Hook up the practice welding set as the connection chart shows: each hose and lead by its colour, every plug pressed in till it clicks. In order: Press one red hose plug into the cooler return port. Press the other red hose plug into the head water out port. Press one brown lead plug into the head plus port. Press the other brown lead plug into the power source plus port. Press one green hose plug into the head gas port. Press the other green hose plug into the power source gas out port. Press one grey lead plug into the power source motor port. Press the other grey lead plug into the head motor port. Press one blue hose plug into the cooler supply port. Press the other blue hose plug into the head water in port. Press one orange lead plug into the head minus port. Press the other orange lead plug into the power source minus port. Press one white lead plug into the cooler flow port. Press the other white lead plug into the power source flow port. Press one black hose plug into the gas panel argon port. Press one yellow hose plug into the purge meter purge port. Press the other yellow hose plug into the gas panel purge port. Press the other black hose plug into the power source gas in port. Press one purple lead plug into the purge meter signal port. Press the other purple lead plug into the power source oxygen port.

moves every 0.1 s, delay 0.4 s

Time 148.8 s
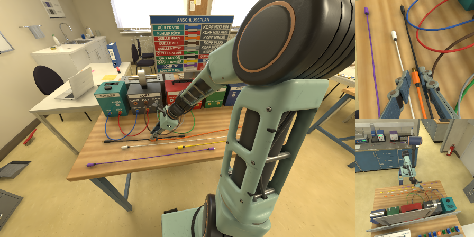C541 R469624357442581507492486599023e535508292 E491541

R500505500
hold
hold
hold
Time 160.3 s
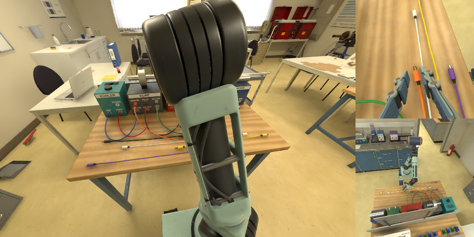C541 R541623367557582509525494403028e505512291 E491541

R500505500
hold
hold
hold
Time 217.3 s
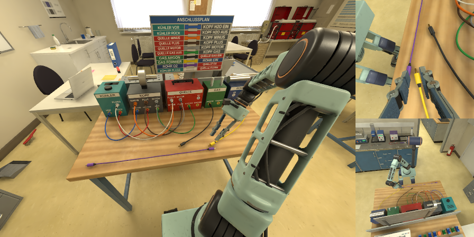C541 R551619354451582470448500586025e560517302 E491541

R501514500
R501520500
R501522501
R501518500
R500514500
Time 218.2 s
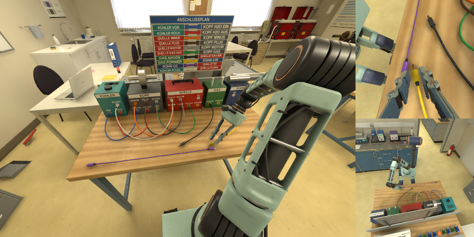C541 R552629354451582470448500586025e563521306 E491541

R500500500
hold
R501500500500500500475
hold
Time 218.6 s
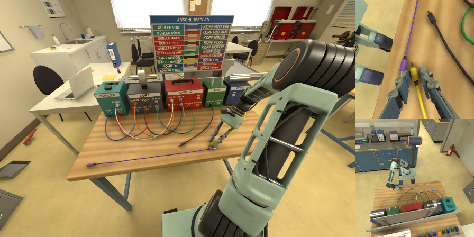C541 R552632354451582470448500586025e564522307 E491541

R500500500
hold
hold
hold
R500499500
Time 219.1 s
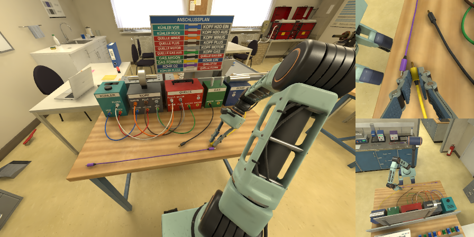C541 R552632354451582470448500586015e564522307 E491541

R500491500
R501482501500501500500
R503473505500505500500
R505469510500509500500
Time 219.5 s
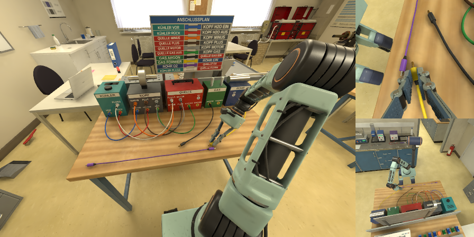C541 R552632354451582470448500586014e564522307 E491541

R506474514500514501500
R507483516500517501500
R509490519500518501500
R510493521500518500500
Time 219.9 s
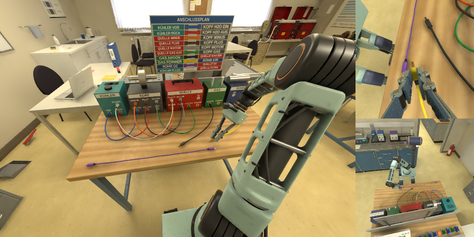C541 R553624356450582473453500588014e563519304 E491541

R510495521500518500500
R511496521500518500500
R511497521500518500500
R510498521501518500500
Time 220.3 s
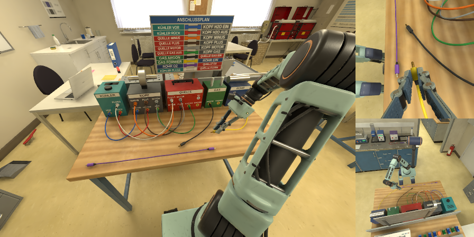C541 R556616363444582486476500597014e562518301 E491541

R510498521501518499500
R511498520500518499500
R511498521500518500500
R511499521501518500500
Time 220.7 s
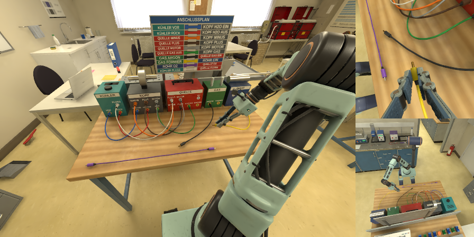C541 R560615373443582501503501600014e564518301 E491541

R511500521501519500500
R510499521500519500500
R510499521500518499500
R511499521500518499500
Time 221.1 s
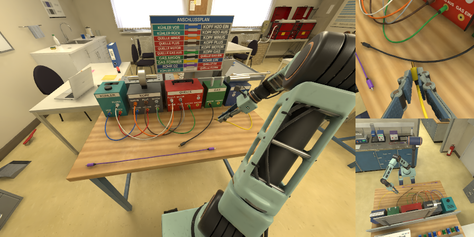C541 R565614382445582516529501596014e564518301 E491541

R511500521501518500500
R511500521501518500500
R511500521500518500500
R512500521500518499500
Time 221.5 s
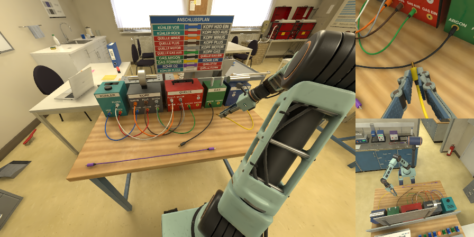C541 R569614390451582529552501586014e563518301 E491541

R511501521500518499500
R510501521500519500500
R510503521501519500500
R509506520501518499500
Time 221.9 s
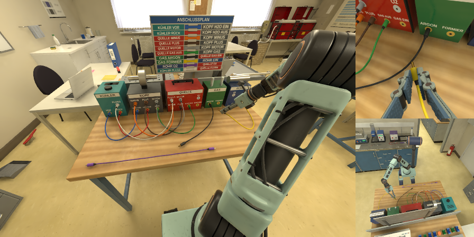C541 R574614400462583542575501566014e561518302 E491541

R506511519500518499500
R504515519500518500500
R500519521500515500500
R498520523500512500500
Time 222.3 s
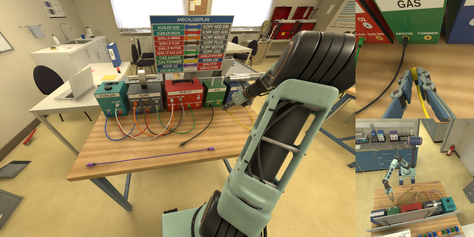C541 R578615408473583550589501546014e559518304 E491541

R497513522500507499500
R497505518
R498500510
hold
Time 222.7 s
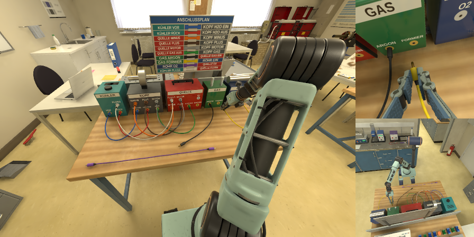C541 R579623418488583555598501521014e555520309 E491541

hold
hold
R503500503
R505500505501501501500
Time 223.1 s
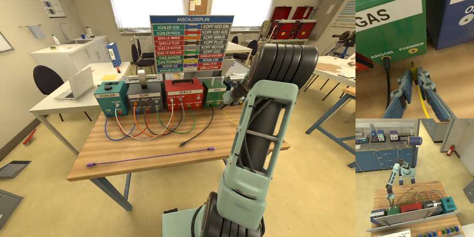C541 R578625425491583555599500516014e554523315 E491541

R504500507
R502499508501500500500
R500499510
R499500510e496506509
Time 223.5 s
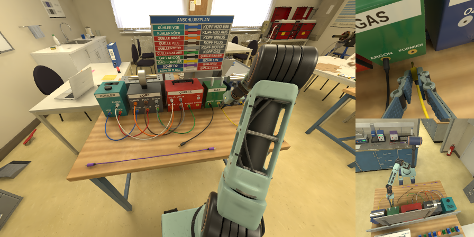C541 R579625425491583555599500516014e554524316 E491541

R499501510
R498500510
R499500510
R498500510
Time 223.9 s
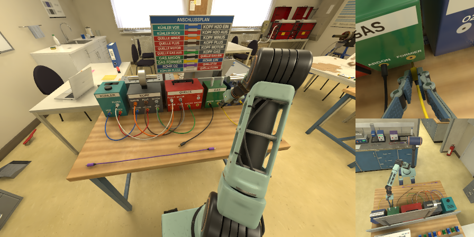C541 R580625429491582556599500516014e555526318 E491541

R499499511
R498500513
R498499514
R498499516
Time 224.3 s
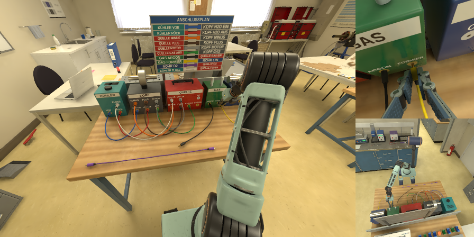C541 R579625433491583556599500516014e554528321 E491541

R498499514
hold
R499499510
R499499507
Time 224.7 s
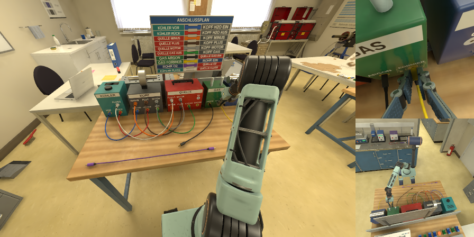C541 R579625436490583554599501516014e553530324 E491541

R500499503
R500499500
R500499499
hold
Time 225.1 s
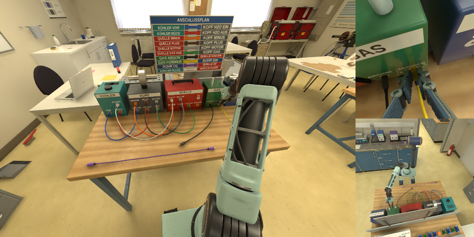C541 R579625436491584554599501516014e553531325 E491541

hold
R500499500500500500511
hold
hold
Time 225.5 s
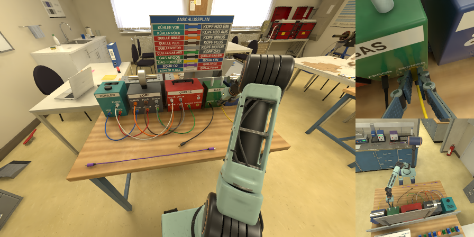C541 R579625435491582556599500516014e553529323 E491541

hold
R501497497
R501489492
R500479484500498500500
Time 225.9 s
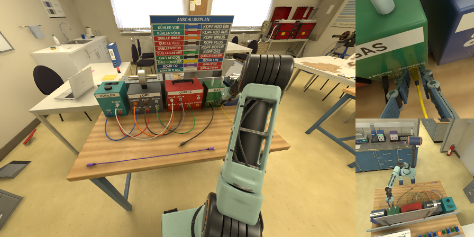C541 R579625436491582556599500516025e553529323 E491541

R497469476500495500500
R492468472500490500500
R487472474500485500500
R483479477499482500500
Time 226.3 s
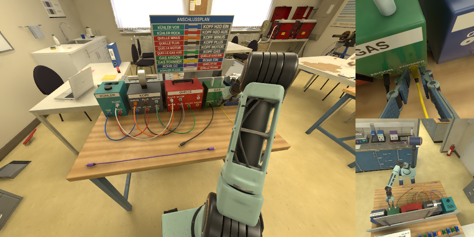C541 R579622433491582556599500516025e553528321 E491541

R480484479499481500500
R478488478499480500500
R477492477499480501500
R476496477499481501500
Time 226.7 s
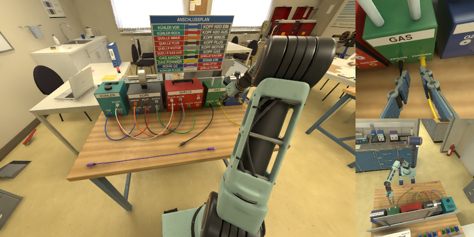C541 R575609422482582554595500532025e553520310 E491541

R476499477500481500500
R477500477500481500500
R476502477499480501500
R477504477499481500500
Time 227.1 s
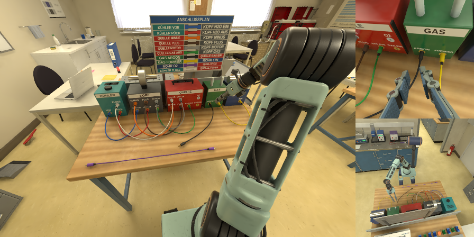C541 R567604413469582547583500555025e554517305 E491541

R476504476499481500500
R477503476500481500500
R477504477500481500500
R477505477499481500500
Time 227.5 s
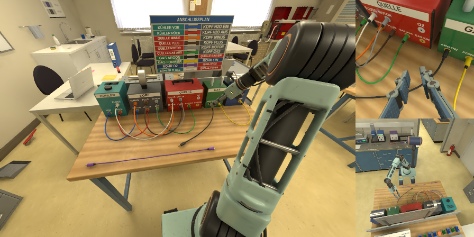C541 R557604403457582537564500576025e554515302 E491541

R477504477499481501500
R477505476499481501500
R478504476499481500500
R477504477500481500500
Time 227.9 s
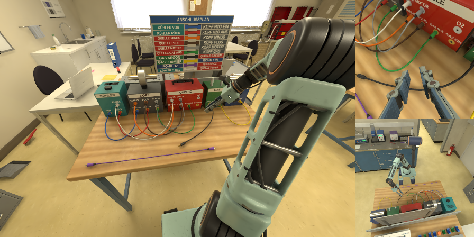C541 R546606391448583522537499593025e553514300 E491541

R477504477500481500500
R477504476499481500500
R477503477499481500500
R477503477500481500500
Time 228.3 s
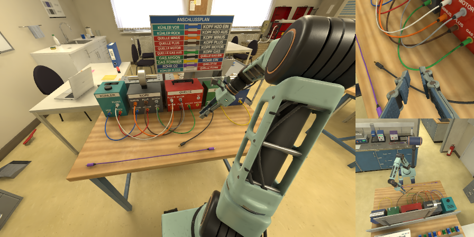C541 R536607381444582505509500600025e552514300 E491541

R478503477500481500500
R477502476500481500500
R477502476499481500500
R477506476499482500500
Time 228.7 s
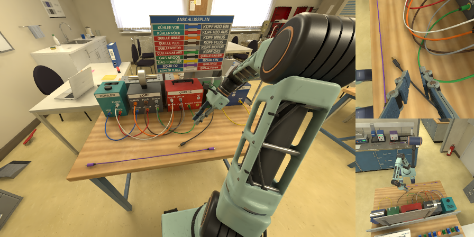C541 R526609371444582489481500598025e550513300 E491541

R478514477500484500500
R483519482500489500500
R491519490500495500500
R497514497500498500500
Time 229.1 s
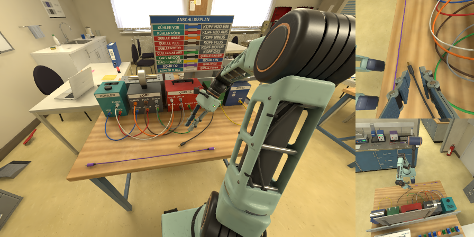C541 R516610360450582474454500589025e547512299 E491541

R499507500
hold
hold
hold
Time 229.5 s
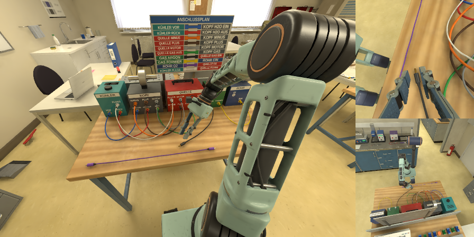C541 R510618353454582467442500582025e545513301 E491541

R501507499499500501500
R501515499
R501521499
R500523499500500501500
R500520499
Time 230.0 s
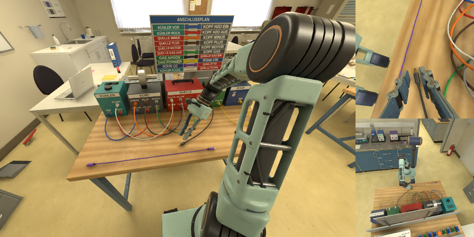C541 R510619354454582467442500581025e545513302 E491541

R500515500
R500511500
R500508501
R500505500
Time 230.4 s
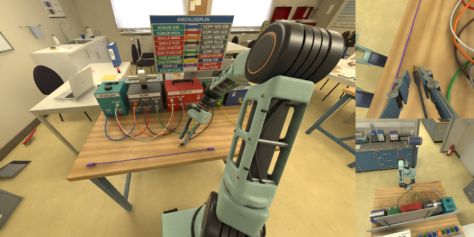C541 R510627353453581466442500581025e548516307 E491541

hold
hold
hold
R500500500500500500475
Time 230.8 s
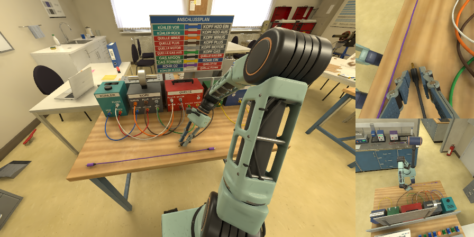C541 R510632353453581466442500581025e549518309 E491541

hold
hold
hold
hold
hold
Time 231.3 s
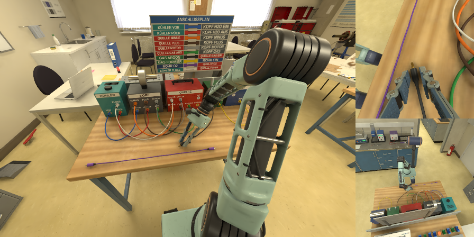C541 R510633353453581466442500581024e549518310 E491541

R501495500
R501486501
R502477503500503500500
R504470507500508500500
